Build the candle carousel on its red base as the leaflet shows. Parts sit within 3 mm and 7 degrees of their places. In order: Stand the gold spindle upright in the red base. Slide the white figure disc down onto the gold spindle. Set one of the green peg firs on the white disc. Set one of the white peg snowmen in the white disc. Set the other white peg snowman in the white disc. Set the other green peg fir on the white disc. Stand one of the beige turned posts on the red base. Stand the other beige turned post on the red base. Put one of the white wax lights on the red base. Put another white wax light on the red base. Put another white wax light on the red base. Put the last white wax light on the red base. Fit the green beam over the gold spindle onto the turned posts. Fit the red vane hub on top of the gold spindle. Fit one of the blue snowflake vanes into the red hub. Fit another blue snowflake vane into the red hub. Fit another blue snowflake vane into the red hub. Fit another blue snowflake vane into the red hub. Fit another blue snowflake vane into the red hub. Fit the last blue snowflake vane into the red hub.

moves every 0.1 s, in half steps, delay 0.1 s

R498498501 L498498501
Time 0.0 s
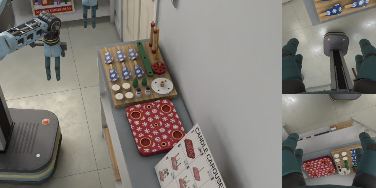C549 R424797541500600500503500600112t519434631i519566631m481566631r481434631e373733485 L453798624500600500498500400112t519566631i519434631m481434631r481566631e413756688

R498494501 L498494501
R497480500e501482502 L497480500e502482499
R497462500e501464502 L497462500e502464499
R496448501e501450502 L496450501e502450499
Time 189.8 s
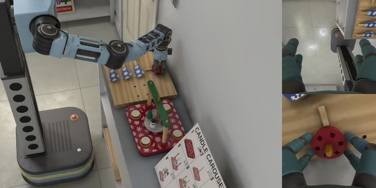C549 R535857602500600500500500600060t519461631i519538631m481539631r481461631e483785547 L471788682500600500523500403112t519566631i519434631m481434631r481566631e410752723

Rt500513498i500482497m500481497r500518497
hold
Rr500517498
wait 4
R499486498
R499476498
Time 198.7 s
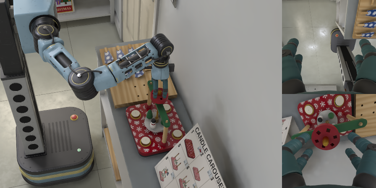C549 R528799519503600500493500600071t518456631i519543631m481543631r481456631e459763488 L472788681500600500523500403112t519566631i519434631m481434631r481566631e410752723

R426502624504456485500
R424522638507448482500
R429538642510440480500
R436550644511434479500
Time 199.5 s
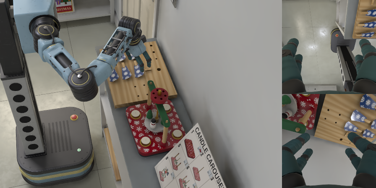C549 R508806562520597515437501578071t518456631i519544631m481543631r481456631e459766488 L471788681500600500523500403112t519566631i519434631m481434631r481566631e410752723

R455564642525422483500
R455560642528422487500
R455554642529424488500
R455546642531428491500
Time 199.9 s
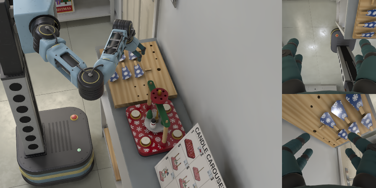C549 R501817586518592536410500543071t518456631i519544631m481543631r481456631e465770494 L471788682500600500523500403112t519566631i519434631m481434631r481566631e410752723

R452542642528432494500
R450542643528438497500
R451548637524444499500e546550593
R453562631523450500500e536556598
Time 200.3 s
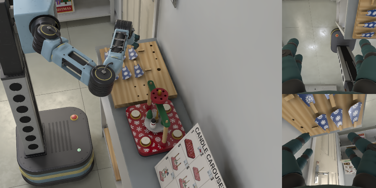C549 R493824610502584554400500505071t518456631i519544631m481543631r481456631e474778506 L471788682500600500523500403112t519566631i519434631m481434631r481566631e410752723

R459578609518460501500e525554589
R469590581513470500500
R479588551510482500500
R487572525
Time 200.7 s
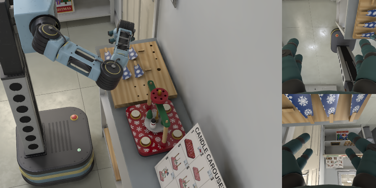C549 R486836629487578561402499479071t518456631i519544631m481543631r481456631e479787521 L471788682500600500523500403112t519566631i519434631m481434631r481566631e410752723

R493548510
R497526502
hold
hold
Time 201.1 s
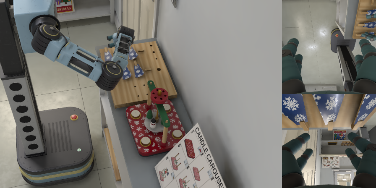C549 R484845633484577562403500476071t518456631i519544631m481543631r481456631e478792524 L471788682500600500523500403112t519566631i519434631m481434631r481566631e410752723

hold
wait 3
R499498496
hold
R499500496
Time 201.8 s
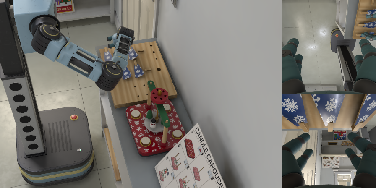C549 R485846633485577562403500476071t518456631i519544631m481543631r481456631e478792524 L471788682500600500523500403112t519566631i519434631m481434631r481566631e410752723

hold
hold
R493504510t500513501i500488500m500488500r500512500
R490510520
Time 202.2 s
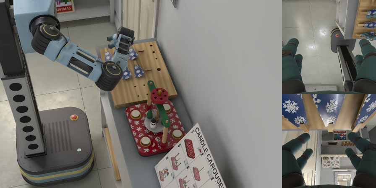C549 R485846633485577562403500476071t518457631i519543631m481543631r481457631e478792524 L471788682500600500523500403112t519566631i519434631m481434631r481566631e410752723

R487524522t500512500i500489500m500488500r500512500
R490536517498500501500t500512500i500488500m500488500r500512500
R493538510t500513500i500488500m500488500r500512500
R497534502t500506500i500488500m500489500r500512500
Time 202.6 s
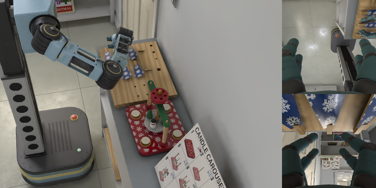C549 R483851636484577562403500476039t518474631i519529631m481528631r481472631e478794527 L471788682500600500523500403112t519566631i519434631m481434631r481566631e410752723

R497522500t500505500i500494500m500494500r500506500
Rt500502499i500498499m500499499r500501499
Rt500506498i500494498m500494498r500505498
Rt500501500i500499500m500499500r500501500
